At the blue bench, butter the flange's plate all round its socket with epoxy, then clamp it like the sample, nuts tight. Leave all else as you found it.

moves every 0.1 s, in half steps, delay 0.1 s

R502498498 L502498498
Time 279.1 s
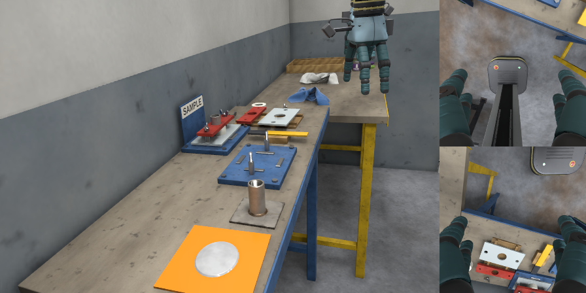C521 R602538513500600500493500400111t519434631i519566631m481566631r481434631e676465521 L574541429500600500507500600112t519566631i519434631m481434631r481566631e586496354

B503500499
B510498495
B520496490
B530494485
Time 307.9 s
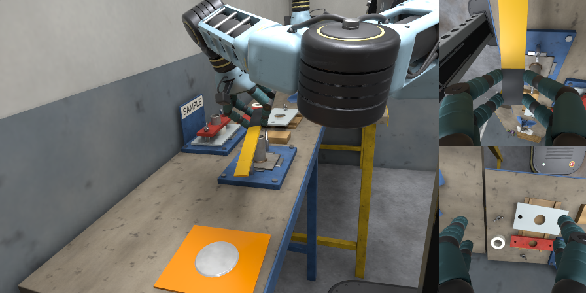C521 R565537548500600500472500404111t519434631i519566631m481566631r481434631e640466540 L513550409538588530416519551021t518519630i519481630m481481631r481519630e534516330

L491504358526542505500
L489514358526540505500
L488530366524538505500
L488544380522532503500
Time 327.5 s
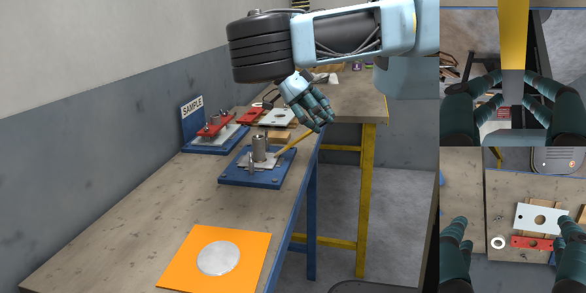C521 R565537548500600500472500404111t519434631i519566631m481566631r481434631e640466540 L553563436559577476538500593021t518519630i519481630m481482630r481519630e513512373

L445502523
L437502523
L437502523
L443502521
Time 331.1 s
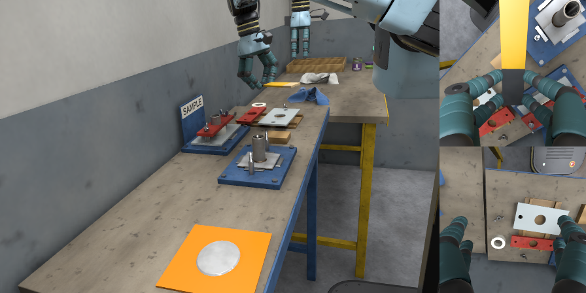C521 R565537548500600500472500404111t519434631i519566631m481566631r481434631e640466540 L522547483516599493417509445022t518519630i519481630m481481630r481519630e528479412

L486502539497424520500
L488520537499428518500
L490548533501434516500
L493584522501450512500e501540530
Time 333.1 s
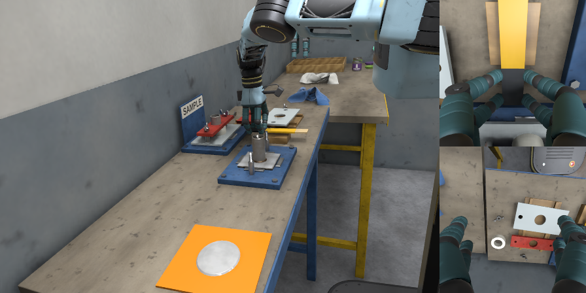C521 R565537548500600500472500404111t519434631i519566631m481566631r481434631e640466540 L519586492504600499463500407022t519519630i519481631m481481630r481519630e527503422

hold
hold
hold
Lt500490497i500516494m500518492r500482492
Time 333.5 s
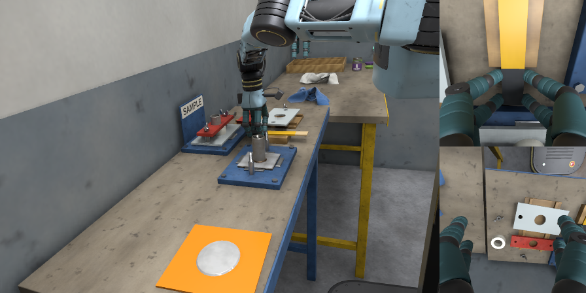C521 R566537548500600500472500404111t519434631i519566631m481566631r481434631e640466540 L519587492504600499463500407021t519519630i519481631m481481630r481519630e527504422

Lt500501500i500501500m500499500r500499500
Lt500502500i500498500m500498500r500502500
Lt500504500i500496500m500496500r500504500
Lt500508500i500490500m500492500r500509500
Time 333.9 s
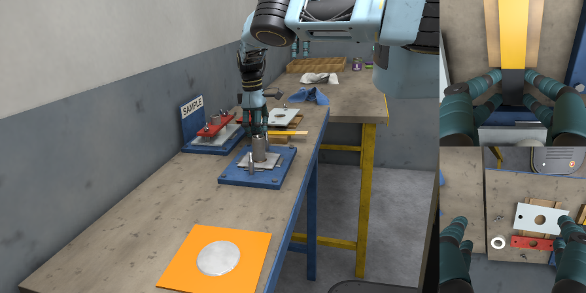C521 R565537548500600500472500404111t519434631i519566631m481566631r481434631e640466540 L519587492504600499463500407027t519522631i519478631m481479630r481522630e527504422

Lt500509500i500490499m500491500r500510500
Li500493500m500493501r500506501
hold
Lt500500501
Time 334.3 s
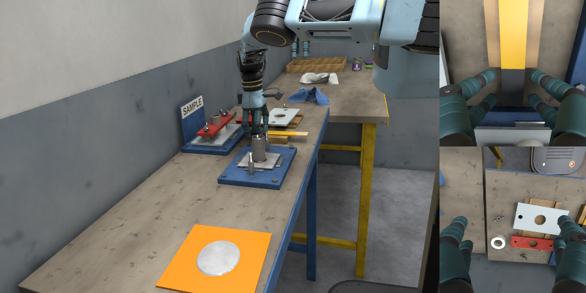C521 R565537548500600500472500404111t519434631i519566631m481566631r481434631e640466540 L519587492504600499463500407044t519530631i519470631m481470631r481530631e527504422

hold
hold
L502476496
L500452494
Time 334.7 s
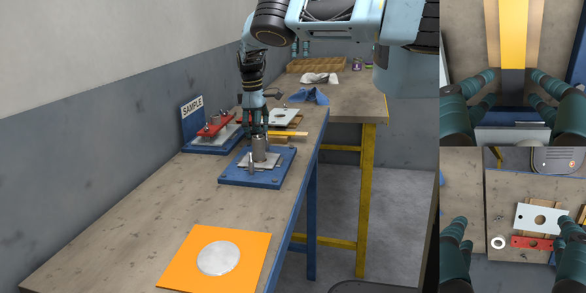C521 R565537548500600500472500404111t519434631i519566631m481566631r481434631e640466540 L519586492504600499463500407044t519530632i519470631m481470631r481530631e527503422

L499418484500504500500
L494398468500508500500
L491390442500514500500
L486398421500518500500t500494500i500506500m500505500r500495500
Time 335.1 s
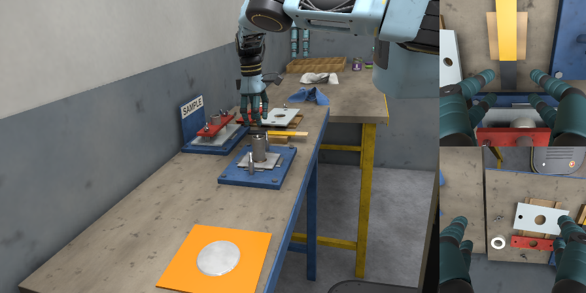C521 R565538548500600500472500404111t519434631i519566631m481566631r481434631e640466540 L518573489504600499461500408044t519530632i519469631m481470631r481530631e525496418

L483416399500522500500i500510500
L481434385500526500500t500494500i500505500m500505500r500495500
L480452373500528500500t500495500i500505500m500505500r500495500
L480464367500530500500i500504500m500505500r500495500
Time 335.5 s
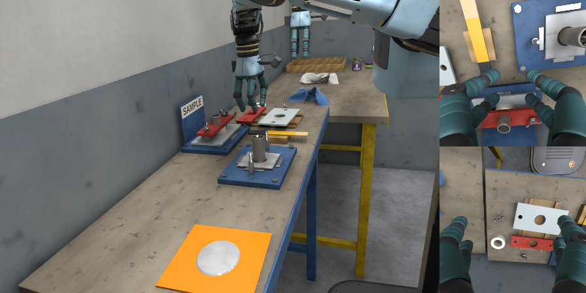C521 R565537548500600500472500404111t519434631i519566631m481566631r481434631e640466540 L514558470503600500447501415030t519523632i519476631m481475631r481524631e520482396

L480474365500532500500t500497499i500504499m500504499r500497499
L478482365500532500500t500491497i500513496m500513496r500488496
L478490363498532500500t500499500i500501500m500502500r500498500
L478496363498532500500r500500501
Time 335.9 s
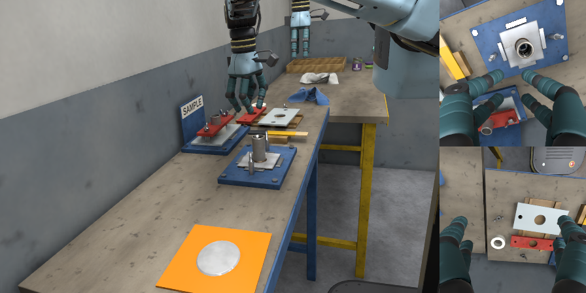C521 R565537548500600500472500404111t519434631i519566631m481566631r481434631e640466540 L510554447502600500432502427015t519516630i519485629m481484629r481516629e519480373

L478498363498532500500t500504501
L478500363498532500500e534516378
L478502363500532500500e542524382
L478504363500532500500e551530385
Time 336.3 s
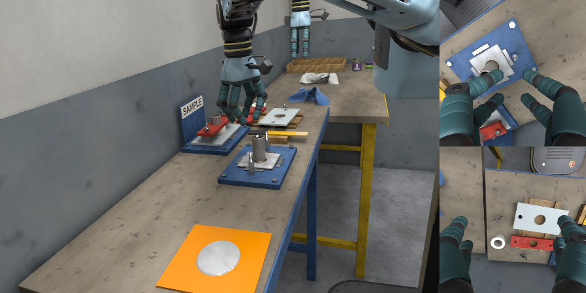C521 R565537548500600500472500404111t519434631i519566631m481566631r481434631e640466540 L506554424501600500419501441023t519520631i519480631m481480631r481520631e524483351

L478506363498532502500
L480510363498532502500
L480514369498530502500
L482518379498528500500
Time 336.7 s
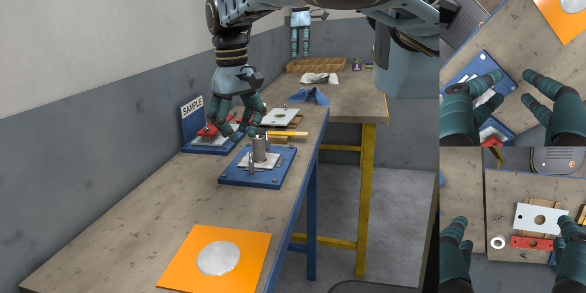C521 R565537548500600500472500404111t519434631i519566631m481566631r481434631e640466540 L502555401500600501410501457023t519520631i519480631m481480631r481520631e535491332

L485522403498522500500
L491524430498516500500
L494520460
hold
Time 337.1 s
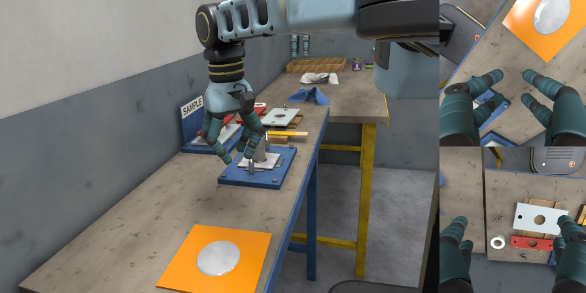C521 R565537547500600500472500404111t519434631i519566631m481566631r481434631e640466540 L499559388501600501406501467023t519520631i519480631m481480631r481520631e541497325

hold
hold
hold
hold
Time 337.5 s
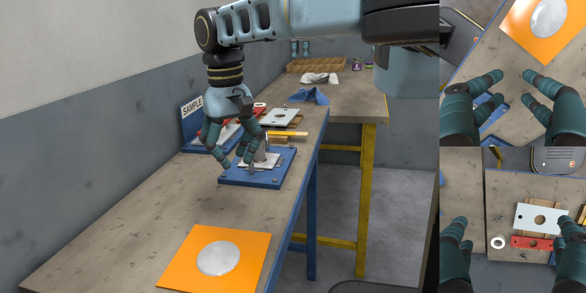C521 R565537548500600500472500404111t519434631i519566631m481566631r481434631e640466540 L499560387501600500406501467023t519520631i519480631m481480631r481520631e542498324

R504502502498498502500
R508508506494494504500e515524511
R510518510490488506500e525546523
R513528511486482511500e532568533
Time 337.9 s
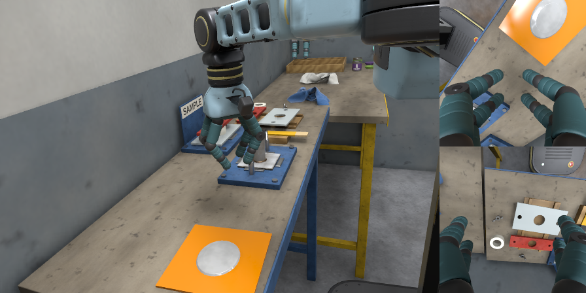C521 R566538548499600498474498403111t519434631i519566631m481566631r481434631e641467541 L499560386501600500406501467023t519520631i519480631m481480631r481520631e542498324

R508540506483474513500e528588541
R498550496481464513500e520604547
R483560481483452513500e500616552
R468562465485438515500e478622553
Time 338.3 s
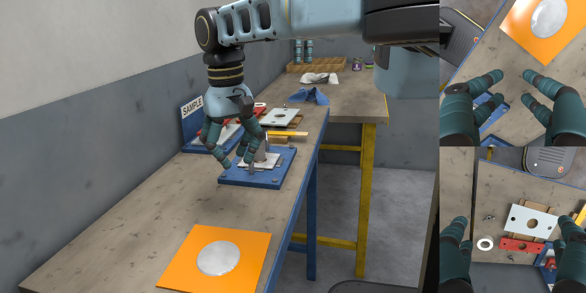C521 R566547548492599485495484401111t519434631i519566631m481566631r481434631e646486549 L499560387500600500406501467023t519520631i519480631m481480631r481520631e542498324

R454560450491428514500e456618552
R441552439497418512500e430602547 Le498504500
R435542433505414512500e410576544
R433530435512412509500e399554533
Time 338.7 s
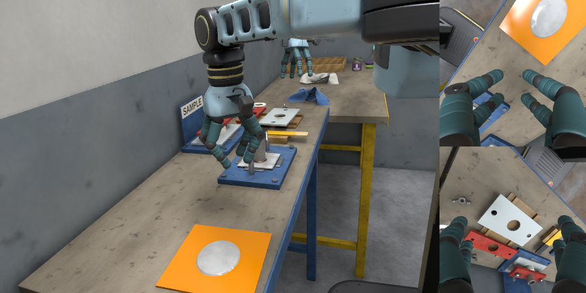C521 R556557539494597477541482411111t519434631i519566631m481566631r481434631e636504558 L499560387500600500406501467023t519520631i519480631m481480631r481520631e542499324

R437518441520416507500e397534525
R446508453524424505500
R454502466526434505500
R465498478526446503500
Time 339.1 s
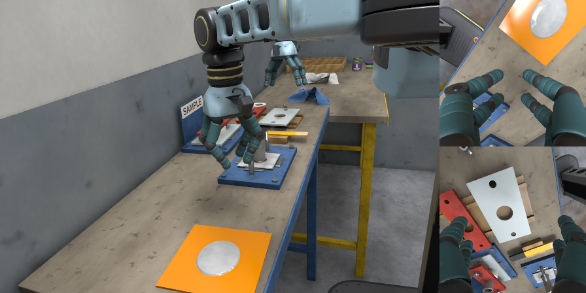C521 R547559531499599487576492435111t519434631i519566631m481566631r481434631e622509561 L499560387500600500406501467023t519520631i519480631m481480631r481520631e542498324

R475494487522458501500
R486494495516472501500e464492502
R492496498e484454499 Le500498502
R498498500504496502500
